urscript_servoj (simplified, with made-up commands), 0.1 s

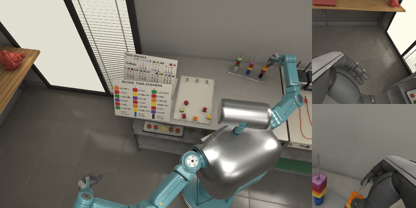R joints 22 67 13 65 57 -64 31, 469 -705 176, 29 22 -93, 60 -80 0, 20, tips 15 22 124, 15 71 125, 7 44 63. L joints 110 115 -68 70 102 -96 36, 218 684 340, 37 -64 -67, -52 -74 42, 36, tips 15 -21 125, 21 -72 126, 4 -72 125. Torso joints 353. Base. Camera -176 470 1433, 49 -19 -85, -45 -89 -6
right: servoj([0.3810, 1.1647, 0.2276, 1.1413, 0.9864, -1.1224, 0.5465])
right: rq_move(201)
right: set_thumb([0.015, 0.022, 0.124])
right: set_index([0.015, 0.071, 0.125])
right: set_middle([0.007, 0.044, 0.063])
left: servoj([1.9150, 2.0151, -1.1945, 1.2278, 1.7766, -1.6807, 0.6282])
left: rq_move(159)
left: set_thumb([0.015, -0.021, 0.125])
left: set_index([0.021, -0.072, 0.126])
left: set_middle([0.004, -0.072, 0.125])
set_torso([0.353])
set_base([0.000, 0.000, 0.0000])

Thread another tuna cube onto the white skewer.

right: servoj([0.4969, 1.2221, 0.1792, 1.1513, 1.0063, -1.2187, 0.5523])
right: rq_move(188)
right: set_thumb([0.015, 0.019, 0.124])
right: set_index([0.015, 0.074, 0.125])
right: set_middle([0.007, 0.044, 0.070])
left: set_thumb([0.015, -0.022, 0.125])
left: set_index([0.021, -0.073, 0.126])
left: set_middle([0.005, -0.073, 0.125])
